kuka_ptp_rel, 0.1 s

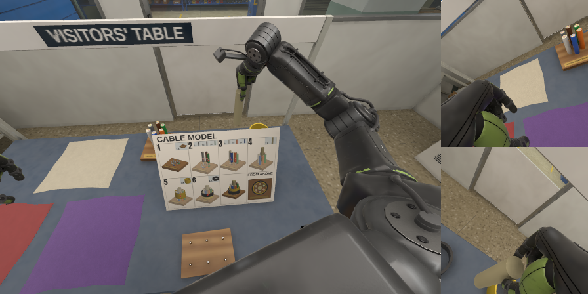R joints 69 48 -46 99 48 -97 49, 561 -298 1103, -1 0 -100, 96 -28 -1, 15, tips 15 26 124, 15 68 125, 6 45 62, -10 43 56, -22 42 51. L joints 75 83 -53 130 75 -83 47, 401 321 1121, -1 0 -100, -100 -2 1, 25, tips 15 -19 124, 15 -74 126, 7 -43 74, -10 -41 66, -21 -39 60. Torso joints 471. Base. Head -22 50. Camera 95 -28 1436, 59 -24 -77, -37 -93 0

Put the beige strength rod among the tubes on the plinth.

R: PTP_REL {A1 0.64, A2 -1.94, A3 -0.79, A4 -1.17, A5 -1.71, A6 -1.34, A7 2.22}
R: GRIP(0.4)
L: PTP_REL {A1 -0.02, A2 -0.04, A3 -0.02, A4 0.01, A5 -0.05, A6 0.00, A7 0.04}
